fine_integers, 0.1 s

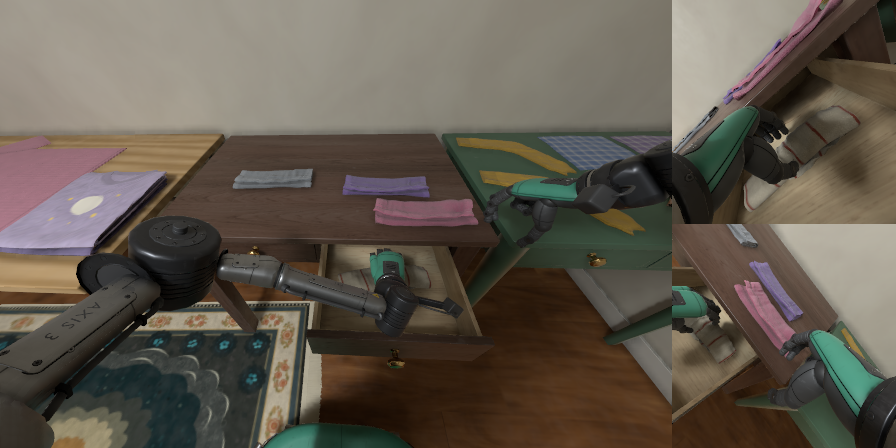R 506 -334 866, 2 1 -100, 92 40 2, 56, tips 15 11 124, 24 82 125, 6 82 125, -10 40 66, -21 39 59. L 504 -125 685, 33 -1 -94, -94 9 -33, 46, tips 15 -16 124, 21 -78 126, 4 -77 125, -12 -78 122, -28 -80 109. Base. Head 3 32. Camera 181 -19 1199, 70 6 -71, 5 -100 -3
50621,-33444,86558,17096,26195,314,5618,1501,1119,12445,2376,8243,12533,627,8229,12504,-1019,3994,6612,-2123,3899,5947,50443,-12515,68493,-19405,21280,-3438,4612,1504,-1635,12409,2096,-7777,12577,394,-7717,12526,-1218,-7788,12193,-2758,-8014,10912,0,0,0,518,5575

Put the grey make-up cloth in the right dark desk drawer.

50716,-33584,86830,16890,26143,-63,5644,1505,1121,12416,2347,8271,12546,633,8267,12542,-1023,4000,6606,-2093,3892,5954,50441,-12527,68474,-19408,21288,-3437,4639,1513,-1611,12410,2096,-7769,12580,390,-7725,12522,-1214,-7795,12189,-2747,-8022,10908,-12,1,-1,517,5575
